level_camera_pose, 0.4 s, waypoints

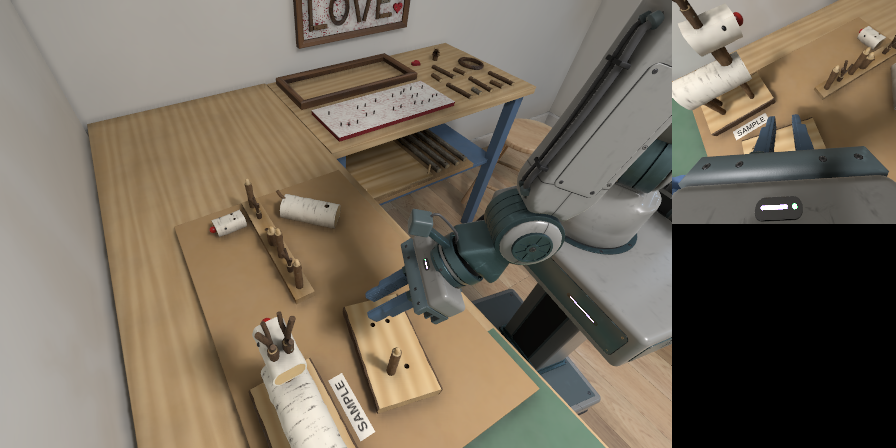R 63 458 275, -69 73 -2, -3 0 100, 22. Camera 619, 0 72 69, 100 -1 0
R516615319431573498497500600022

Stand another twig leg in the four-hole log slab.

R489627345434569530542501591022
